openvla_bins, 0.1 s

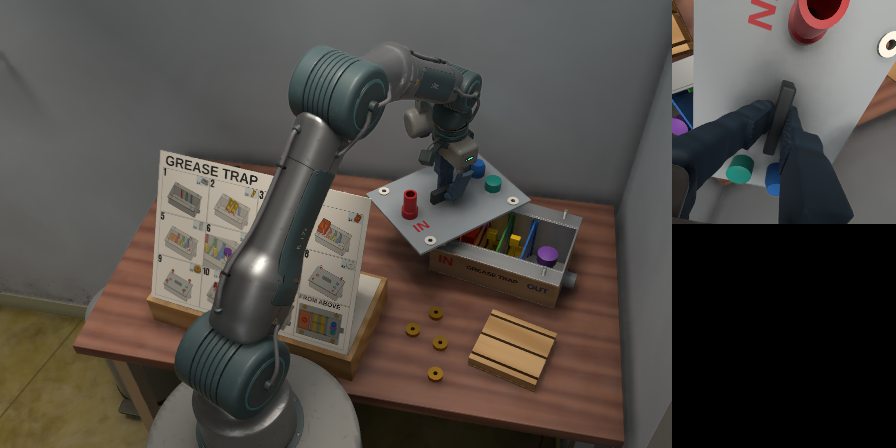R 223 -71 1463, 5 69 72, -50 -61 62, 13. Base. Camera 1197, -6 -69 -72

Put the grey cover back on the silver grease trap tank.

134 130 126 129 133 133 0 128 128 128
